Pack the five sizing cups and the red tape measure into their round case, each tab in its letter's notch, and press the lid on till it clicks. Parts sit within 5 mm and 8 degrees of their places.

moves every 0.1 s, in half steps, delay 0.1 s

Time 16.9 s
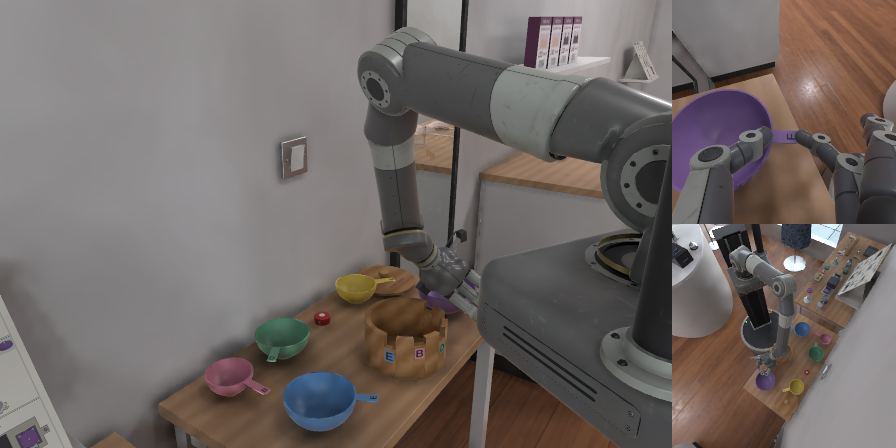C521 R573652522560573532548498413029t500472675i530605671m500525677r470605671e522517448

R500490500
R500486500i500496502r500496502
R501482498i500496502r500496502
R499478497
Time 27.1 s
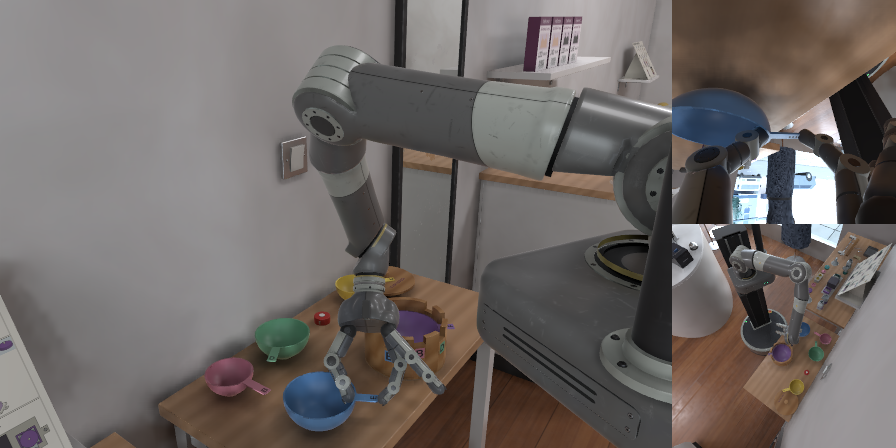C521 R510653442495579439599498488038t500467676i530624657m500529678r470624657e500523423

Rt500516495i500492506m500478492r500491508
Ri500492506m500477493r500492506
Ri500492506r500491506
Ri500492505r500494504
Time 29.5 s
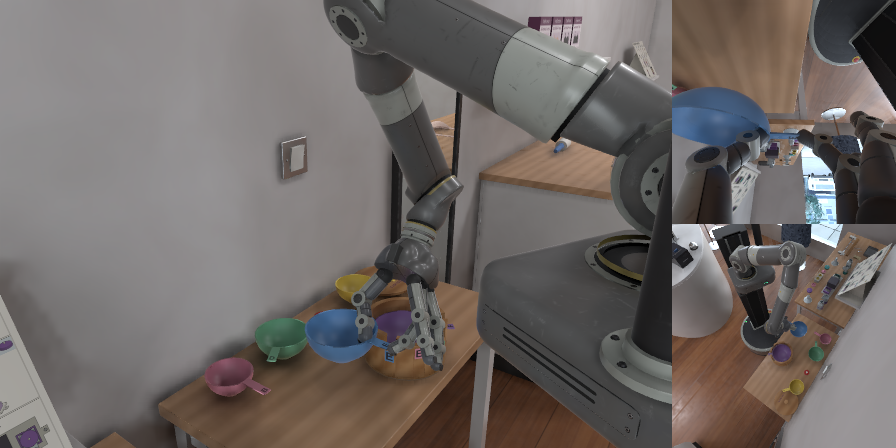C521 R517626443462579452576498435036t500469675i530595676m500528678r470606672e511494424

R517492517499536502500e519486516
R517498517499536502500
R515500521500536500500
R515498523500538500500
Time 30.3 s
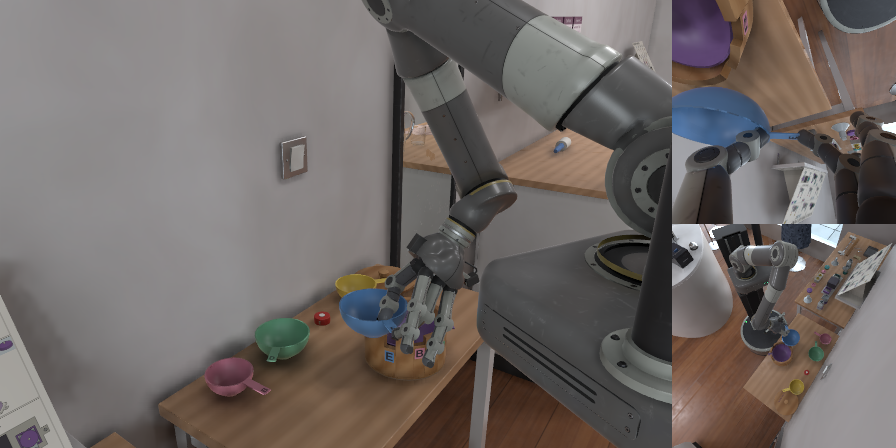C521 R523624453442579480529497404036t500469675i530595676m500528678r470606672e521488431

R512500530500536500500e510494506
R511500532500536500500
R508502535502538501500
R509504538503538499500
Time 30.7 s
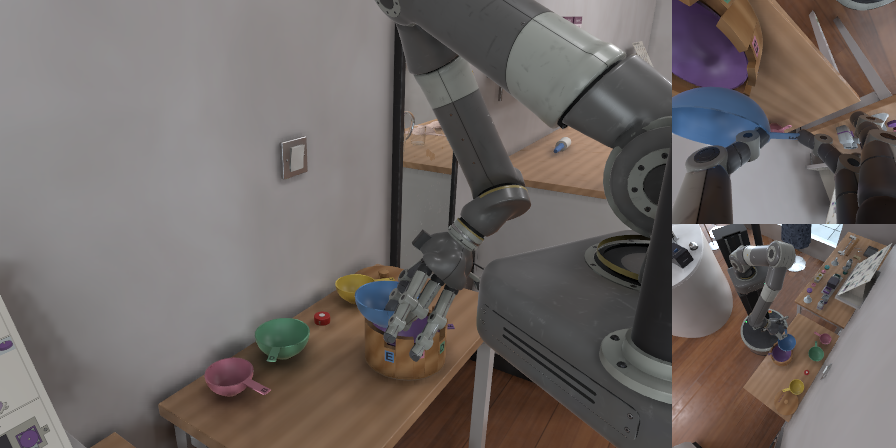C521 R525625461438579498500497400036t500469675i530595676m500528678r470606672e524486433

R509508538501538498500
R505518536500538500500
R502530533502538501500
R498544527502534501500
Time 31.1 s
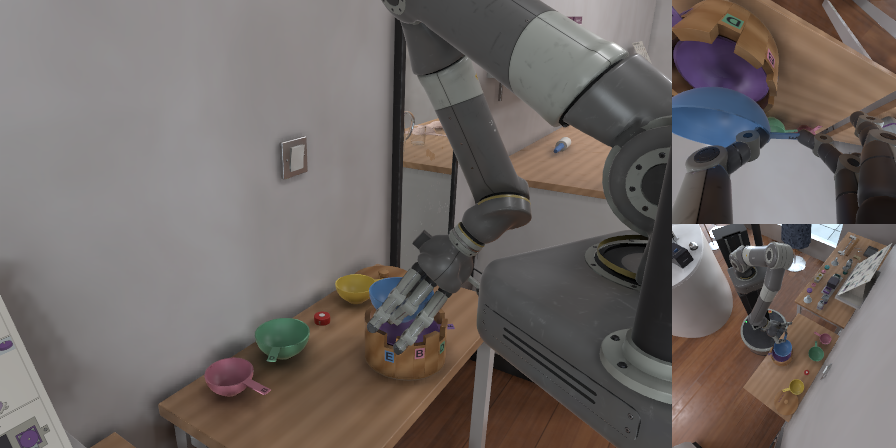C521 R526628470441579516471497404036t500469675i530595676m500528678r470606672e526486435

R493554517501526498500e479546515
R494552510501518498500e476546512
R495538502
R500522500
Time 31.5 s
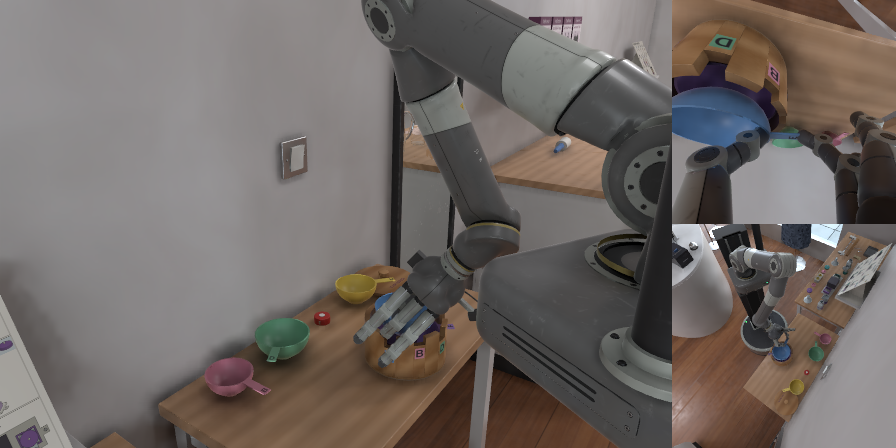C521 R525639473445579527454498411036t500469675i530595676m500528678r470606672e523494439

hold
hold
hold
hold
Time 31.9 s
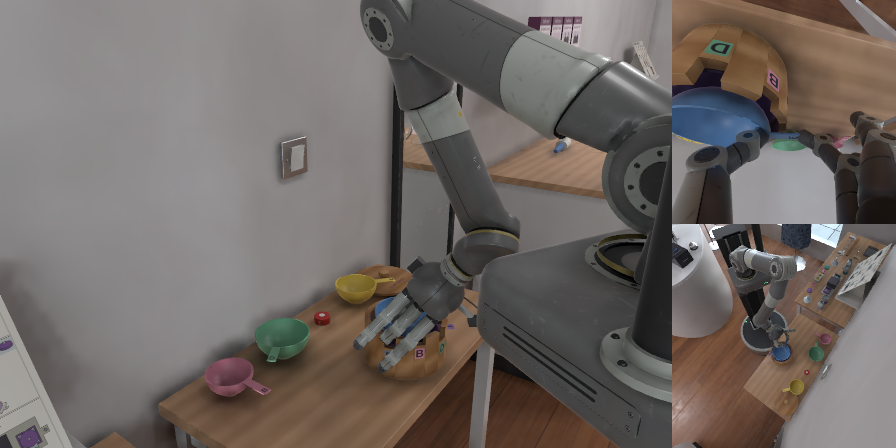C521 R525641473445579527454498411036t500469675i530595676m500528678r470606672e523497440

hold
R499506497
R499512497
R501522498
R501530498503500499500
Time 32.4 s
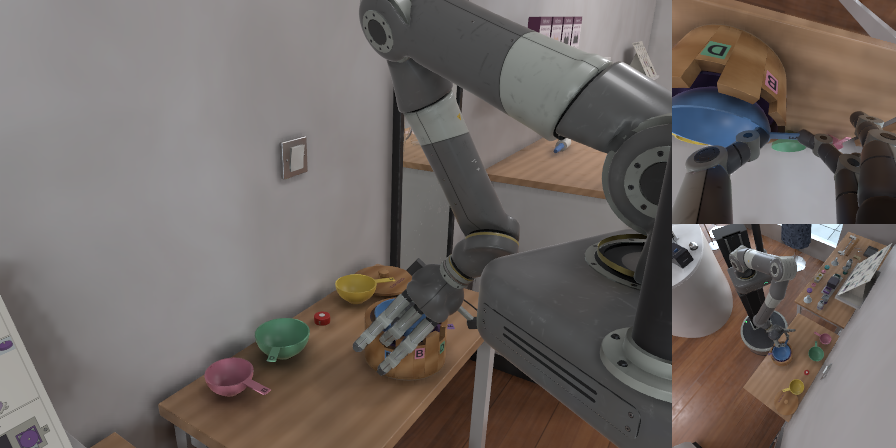C521 R525642473445579527454498411036t500469675i530595676m500528678r470606672e522498441

R500530500
R500526500
R502516501
R501510498
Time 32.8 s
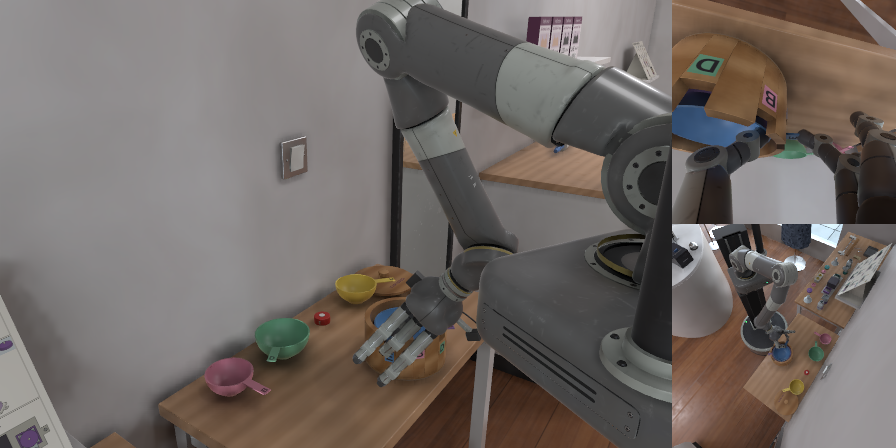C521 R525648473445579528454499411036t500469675i530595676m500528678r470606672e522505443

hold
R500500500
hold
hold
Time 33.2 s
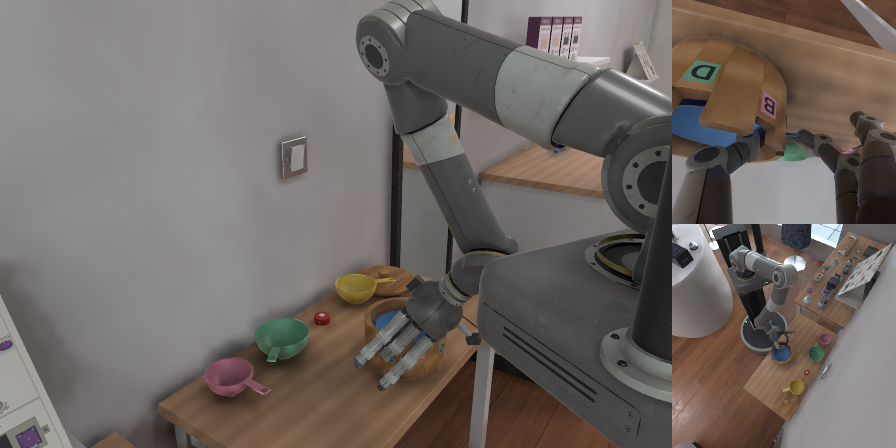C521 R525650473445579528454499411036t500469675i530595676m500528678r470606672e522506444

hold
R500500500t500512497m500483495r500502499
R500502500t500504499m500494498r500501500
Rt500499500m500501500
Rt500498500m500502500r500499501
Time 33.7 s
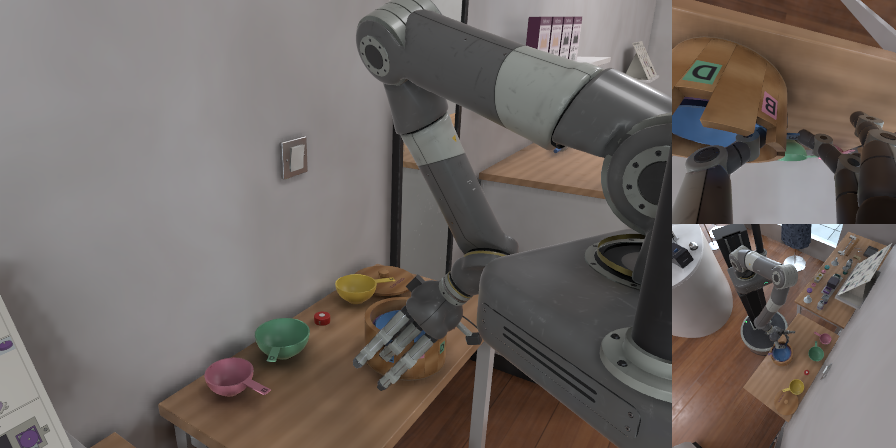C521 R525650473445579528454499411037t500468675i530595676m500528678r470607671e522506444

R500496500t500497500m500502500
R500492500t500496500m500503500
R500482500t500492500i500515492m500508500r500510493
R498470499t500494500i500517491
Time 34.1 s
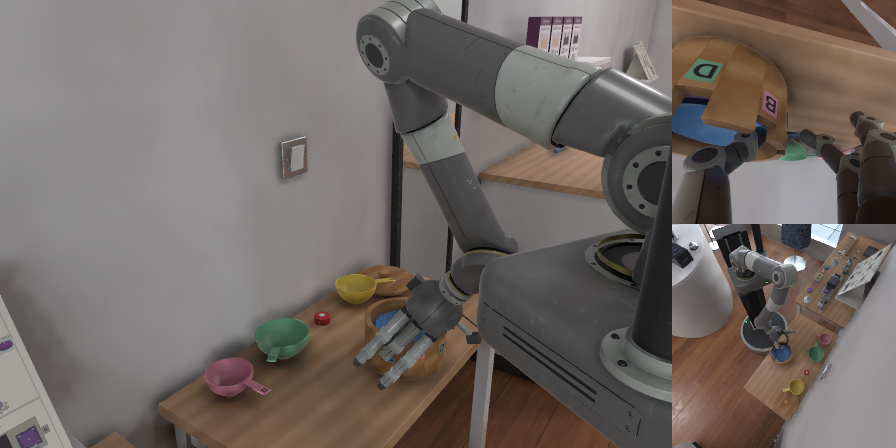C521 R525649473445579528454499411043t500465675i530595676m500532678r470605672e522505444

R496448500i500516490r500509493
R487428501498498499500i500514490r500508493e500428457
R461428502496490494500i500513490r500509492
R434442504494486489500i500510492r500508493
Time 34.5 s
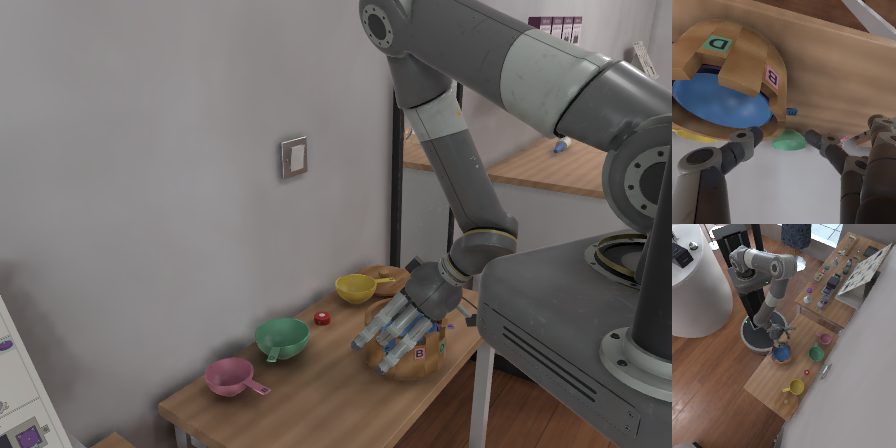C521 R523638473445579527455499411055t500460675i530614665m500539678r470616664e522494438

R413466508493484486500r500505496
R404490509493484486500r500503498
R399500510494484487500e467498453
R398502509494482487500e467506459
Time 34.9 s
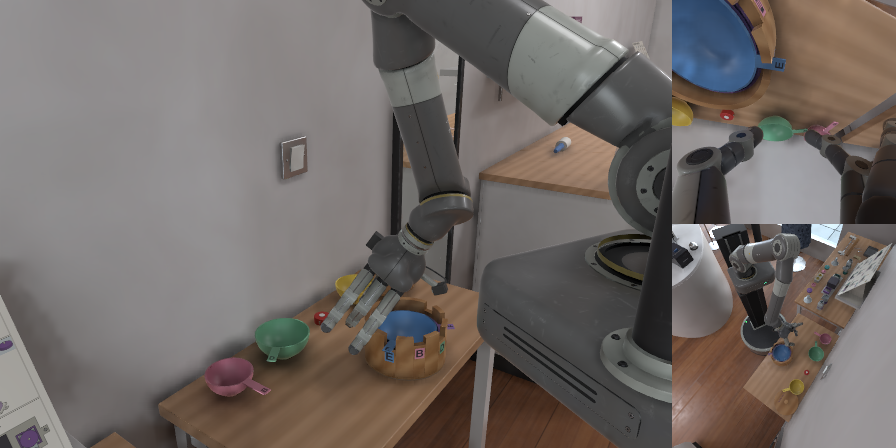C521 R506630474450585516466498406056t500460675i530624657m500539678r470625657e518483424

R399508505495482485500
R403514507495484485500
R406528508495484485500
R413542507497484486500e458558488
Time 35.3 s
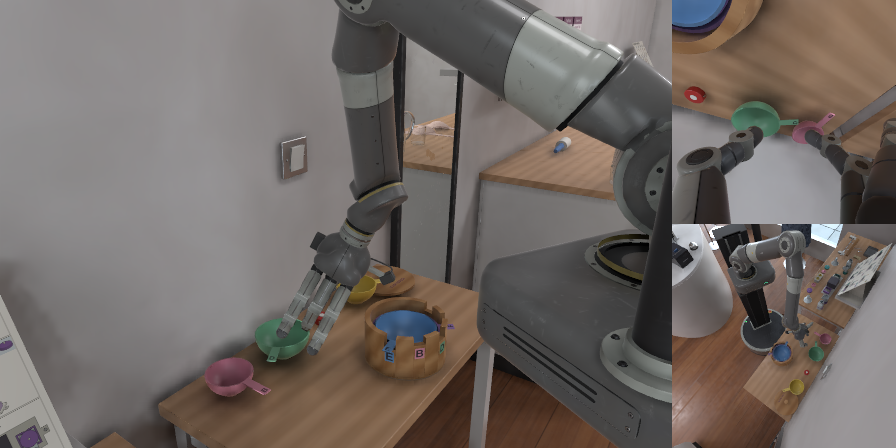C521 R483632475458590507478497402056t500460675i530624657m500539678r470625657e511487416

R428550502497486490500e461564491
R447550503498492493500
R469540503
R485524500502498501500
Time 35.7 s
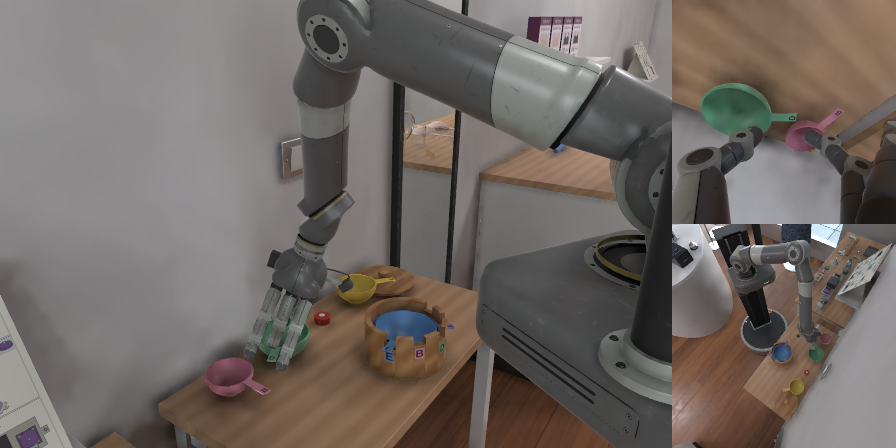C521 R467643476466594501488496401056t500460675i530624657m500539678r470625657e503500415

R494510500
hold
hold
R502500501
hold
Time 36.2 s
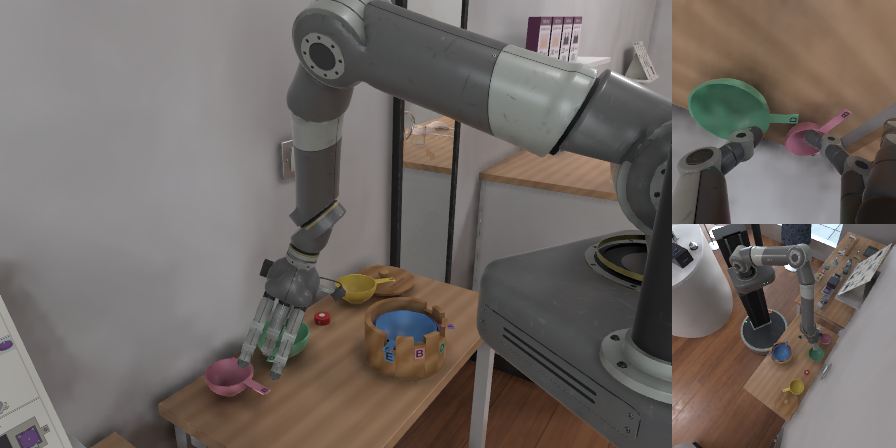C521 R465646476466594501489497401056t500460675i530624657m500539678r470625657e502503415

hold
R502510501
R501522503
R501530503
R502532501
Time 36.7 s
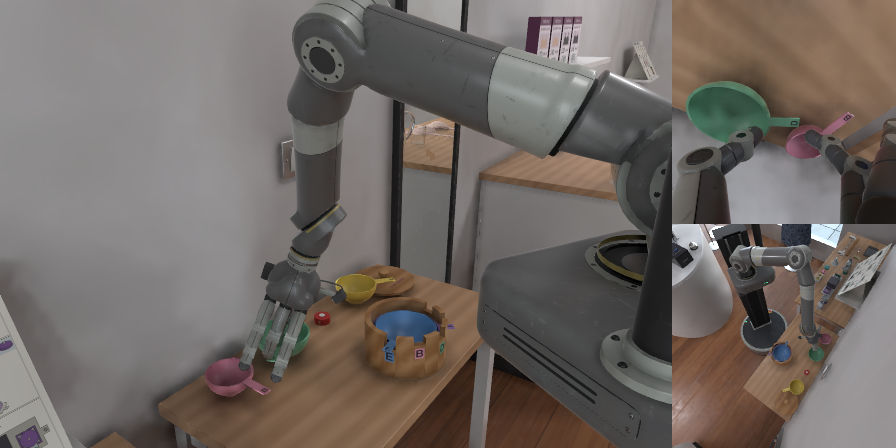C521 R465649476466594501489497401056t500460675i530624657m500539678r470625657e502505416

R501524498
R501514498
hold
hold
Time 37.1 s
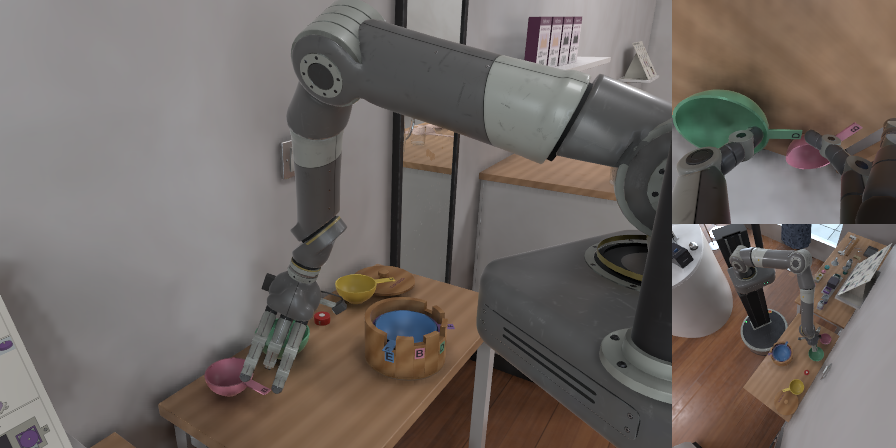C521 R465654476466594501489497401056t500460675i530624657m500539678r470625657e501509418

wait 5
R500500500t500504500m500495500
hold
R500502500t500504500m500495500
Rt500504500m500495500
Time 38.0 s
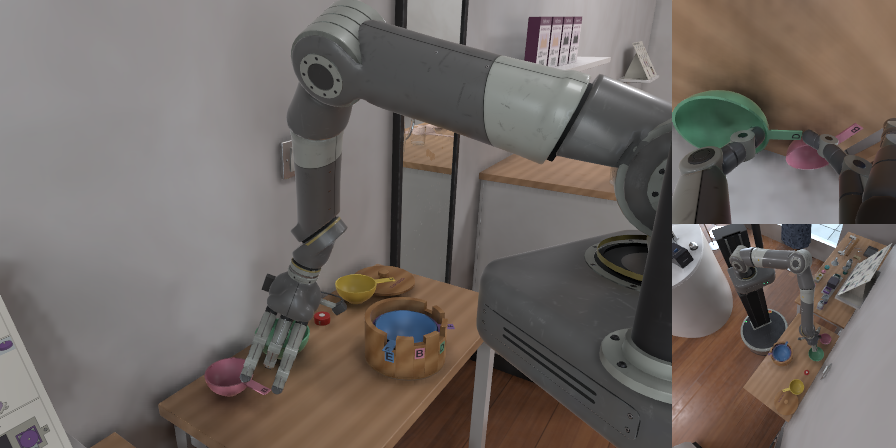C521 R465654476465594501489497401049t500462675i530624657m500535678r470625657e501509418

Rt500504500m500495500
Rt500499501m500499500
Rt500504499i500498501m500493498r500499501
Rt500509498i500494505m500485496r500495504
Rt500513497i500493506m500481494r500491508
Ri500492506
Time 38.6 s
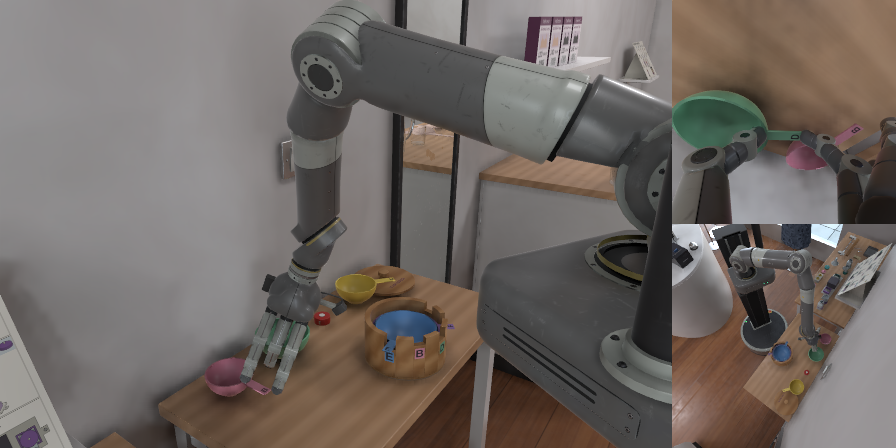C521 R465654476465594501489497401043t500465676i530621660m500531678r470621660e501509418

Rt500513497i500492506m500481495r500492506
Ri500492506r500492506
Ri500492505r500492505
Ri500492505r500493505
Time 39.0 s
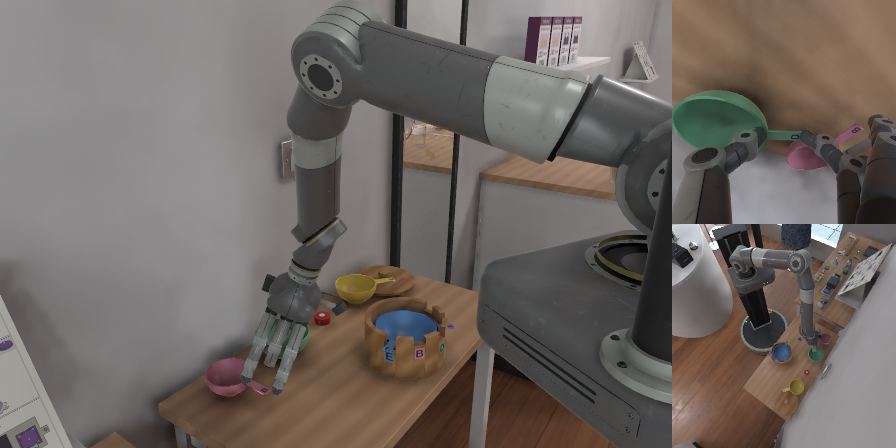C521 R465654476465594501489497401042t500465676i530611668m500531678r470611668e501509418

Ri500492505r500495503
R500498500i500492505r500496502
R500496500i500493504r500499500
R500494500i500496502r500497501
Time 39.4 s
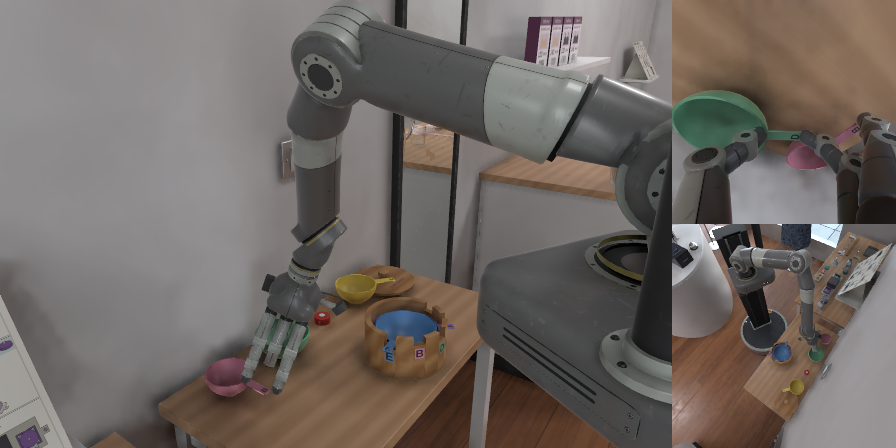C521 R465654476466594501489497401042t500465676i530601674m500531678r470604672e501509418

R500492500r500495502
R500488500i500498500r500494503
R500486500r500494503
R502482501i500497501r500495502
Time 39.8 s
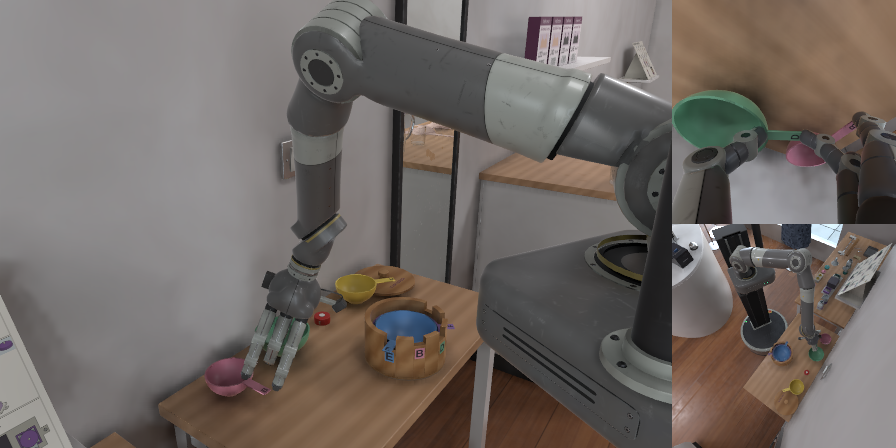C521 R465652476465594501489497401042t500465676i530597675m500531678r470599674e501508418

R504478500
R513464499500498500500
R529444498500492500500
R548430498500482500500
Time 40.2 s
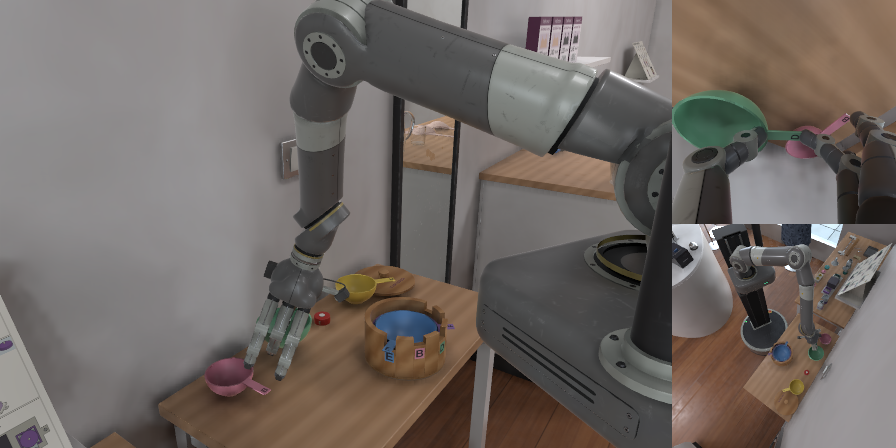C521 R468645476465594501490497401042t500465676i530595676m500531678r470595676e503503417

R563426497498472499500
R575430500498466499500e531448504
R585440502499466497500e531456508
R594456501501466498500e535464520
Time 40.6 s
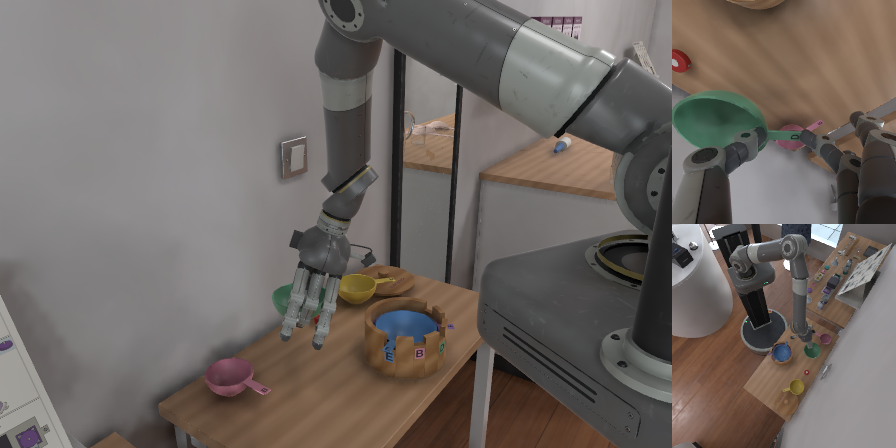C521 R482630476466594493512497401042t500465676i530594676m500531678r470595676e509490417

R603474502500466500500e534478528
R608490504498466499500
R608498504498466499500
R607502506498468499500
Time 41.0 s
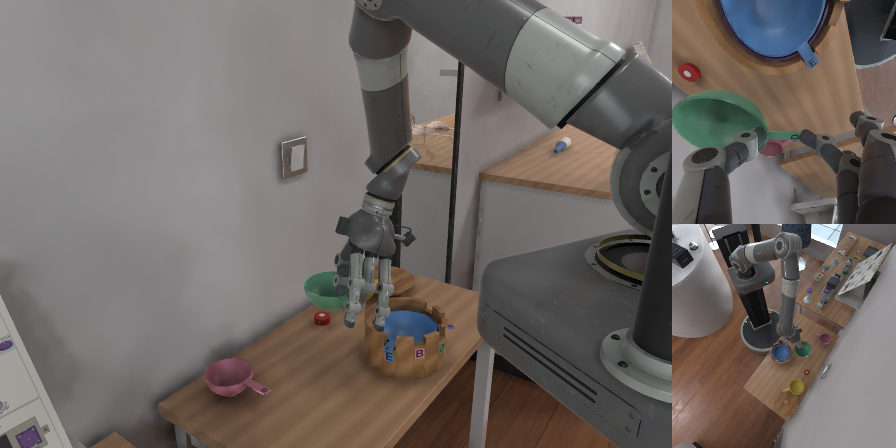C521 R505625476469594485537497407042t500465676i530594676m500531678r470595676e516484422

R607502506498468499500
R607502506501466498500
R606502510501466498500e522516537
R603510511500466500500e520526542
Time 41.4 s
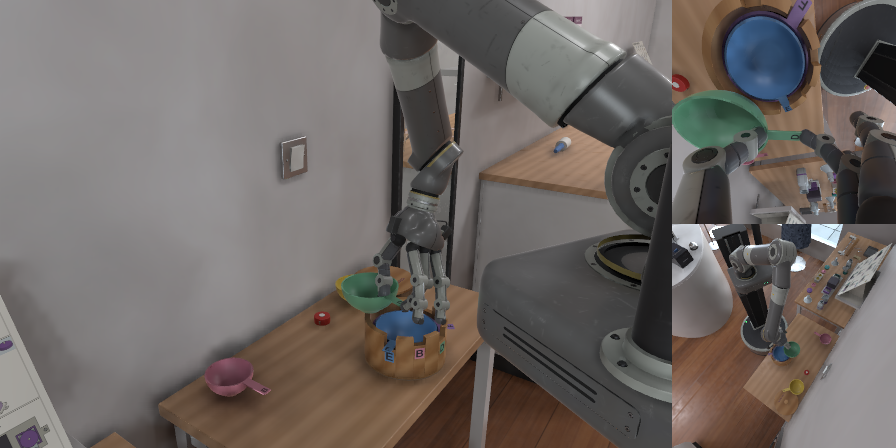C521 R529625478475594477560497420042t500465676i530594676m500531678r470595676e523485431

R599526511500466500500
R577544511498472499500
R546558510501480498500
R517554505501488498500
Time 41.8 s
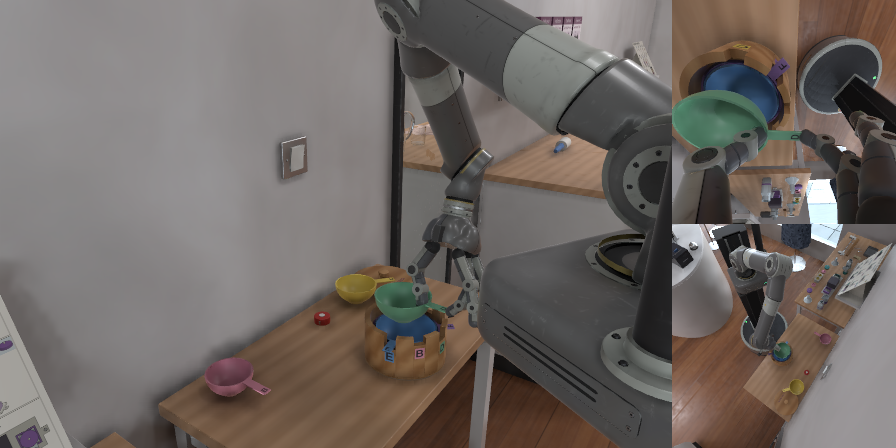C521 R548632481480594471577497436042t500465676i530594676m500531678r470595676e527493442

R504538501
R502522501
hold
hold
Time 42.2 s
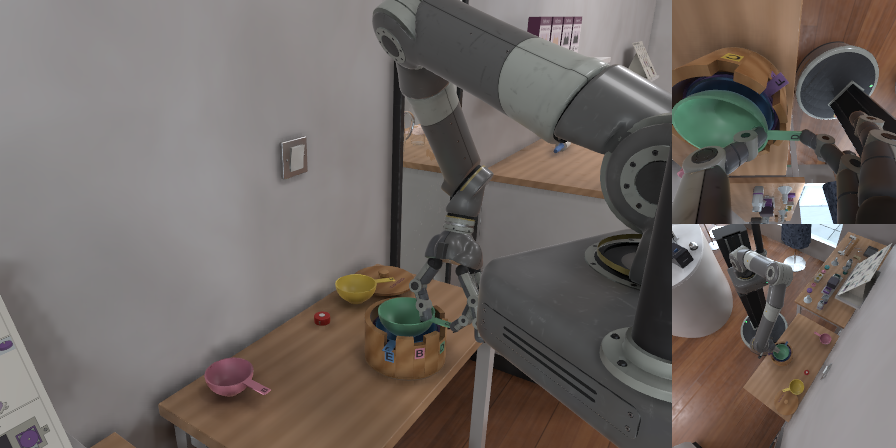C521 R550640481482594471579496439042t500465676i530594676m500531678r470595676e527501446

hold
hold
hold
R498510499502500501500
R497520497501500503500
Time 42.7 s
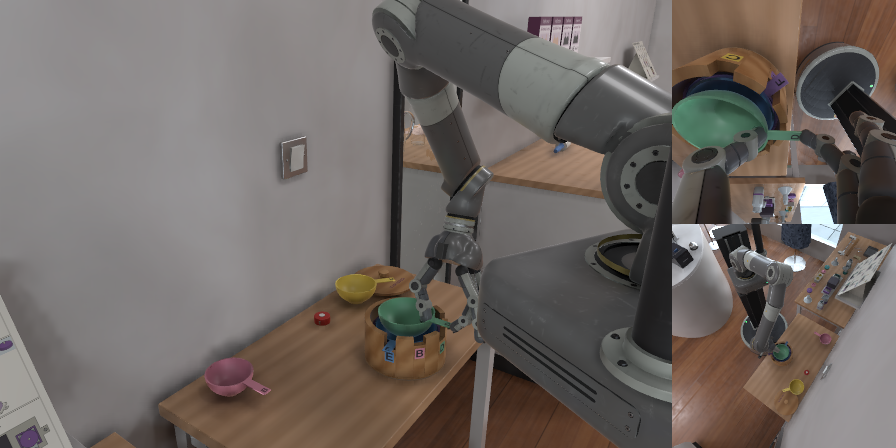C521 R550640481482594471579496439042t500465676i530594676m500531678r470595676e527501446

R499528497501500503500
R502532501
R502528501
R500516500
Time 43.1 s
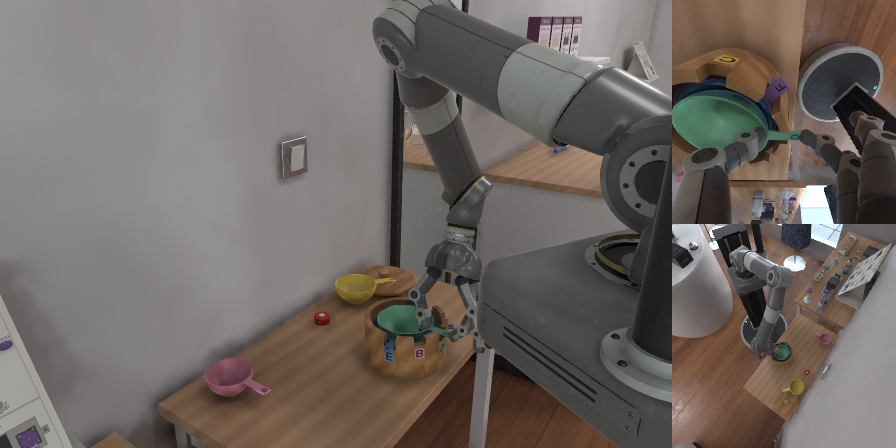C521 R549646481481594471579498439042t500465676i530594676m500531678r470595676e528505448

R500506500
hold
hold
hold
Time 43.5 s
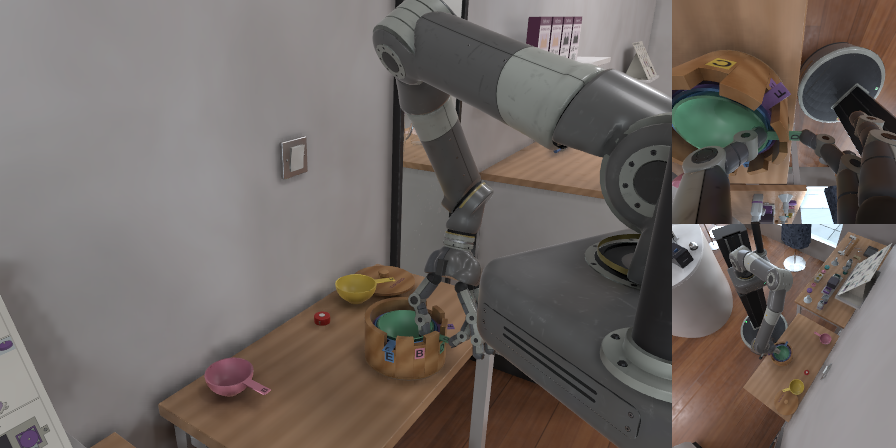C521 R549648481481594472579498439042t500465676i530594676m500531678r470595676e528506449

hold
R500500500t500507499m500491498
R500502500t500501500m500499500
Rt500499500m500501500
R500500500t500497500m500502500
R500496500t500496500m500503500
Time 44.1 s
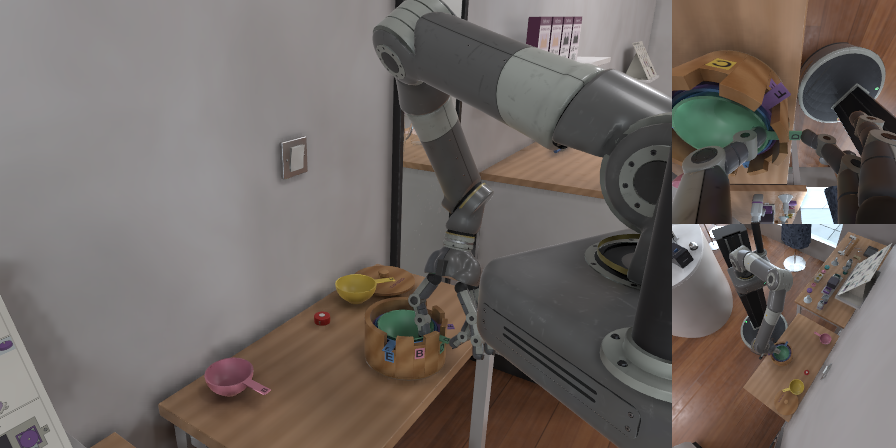C521 R549648481481594472579498439046t500464676i530594676m500533678r470595676e528506449

R500492500t500491500i500509496m500508500r500509496
R500482500t500493500i500519490m500508500r500519490
R500468500i500522486r500520488
R497442507503498499500i500518487r500516489
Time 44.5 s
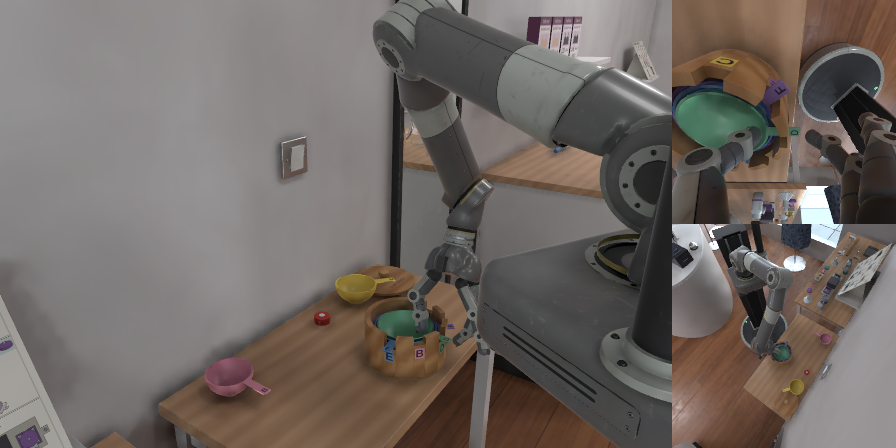C521 R549645481481594472579498439060t500457676i530608670m500540678r470608669e528505448

R493424517506494496500i500512491r500512491
R489434534513486490500i500507494r500508493
R483456549519480486500e460484454
R479476558523478485500i500502498r500502498
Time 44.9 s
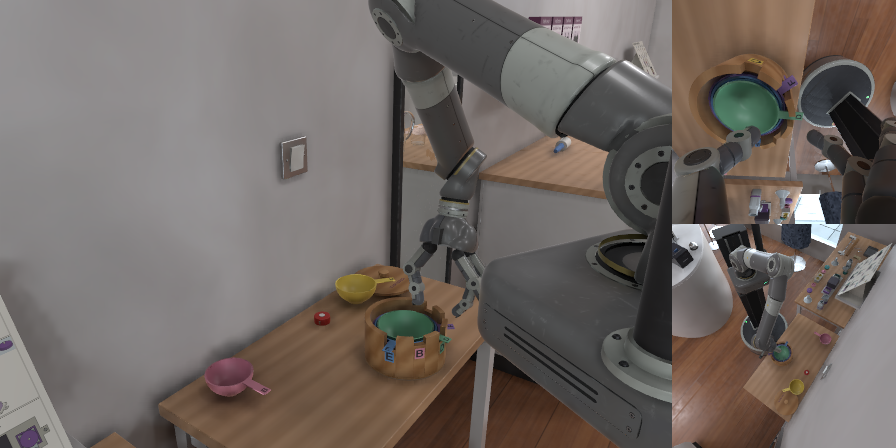C521 R548631486487597478583499444062t500456676i530623658m500542678r470622659e525495441

R480490561524478484500
R482500562526478484500r500501499
R482502562527478487500
R482504562529478488500
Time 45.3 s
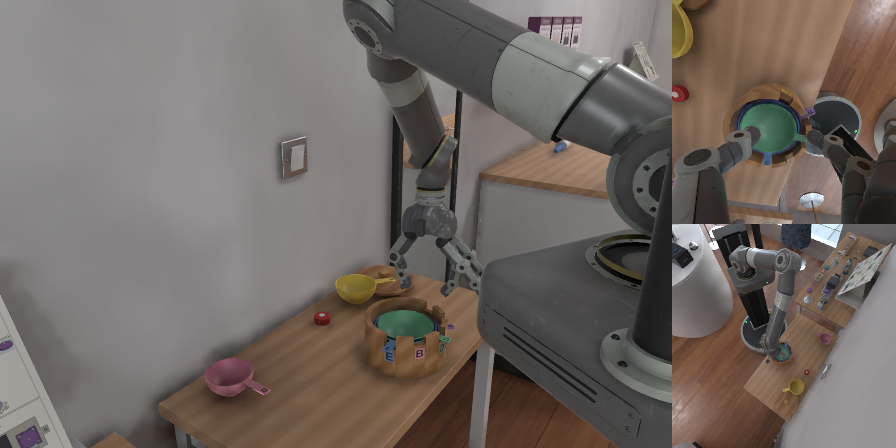C521 R543629500500600495591498459062t500456676i530625657m500542678r470624657e517496433

R482504562529478488500
R482504562528478490500
R482504562529478492500
R484504562531480493500
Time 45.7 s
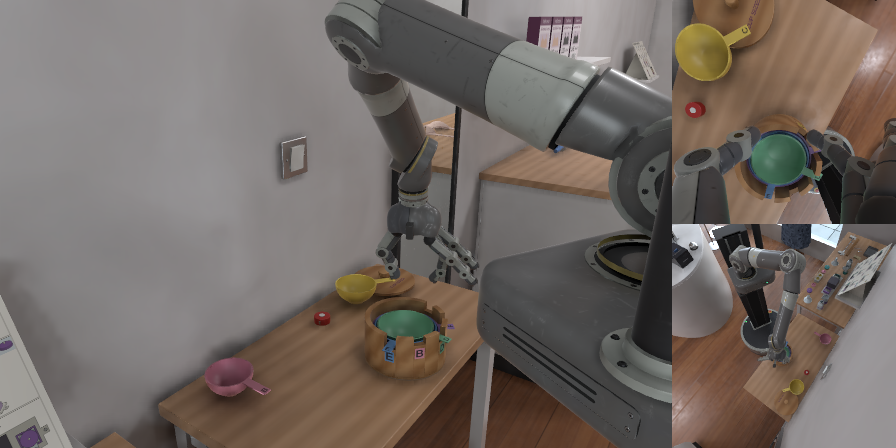C521 R539630514507598516597498475062t500456676i530625657m500542678r470624657e511501429

R485506561531480493500e486518492
R483506560530478495500e494514500
R485506561531478497500e503510510
R488506558529480498500e497520507
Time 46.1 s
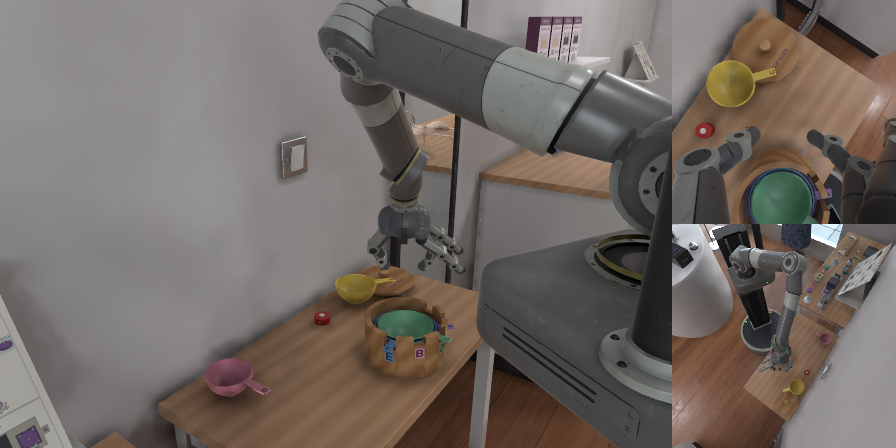C521 R535631528506592538600498491063t500456676i530625657m500542678r470624657e509504428

R489508554527482498500e487538501
R487512549526482500500e480550496
R489516545526482500500e470576490
R490520546525484501500e462602481
